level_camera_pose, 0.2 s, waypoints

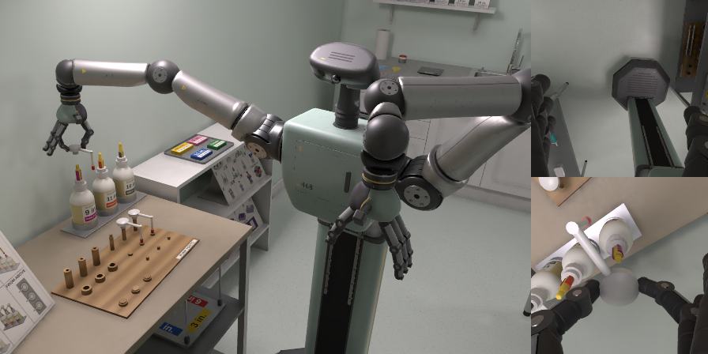R -601 631 1460, -3 100 -3, -79 -5 -61, 33, tips 0 -27 145, 23 85 142, 0 24 146, -23 85 143. L 218 520 758, 0 100 0, -83 0 56, 126, tips 0 76 145, 23 -74 147, 0 -74 147, -23 -74 147. Base. Camera 940, 2 44 90, 100 -5 0
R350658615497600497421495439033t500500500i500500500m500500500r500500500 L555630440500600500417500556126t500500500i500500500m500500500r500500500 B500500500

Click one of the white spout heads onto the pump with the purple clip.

R350660615497600497421496439018t500521493m500468486r500506496 L554630440500600500417500556126
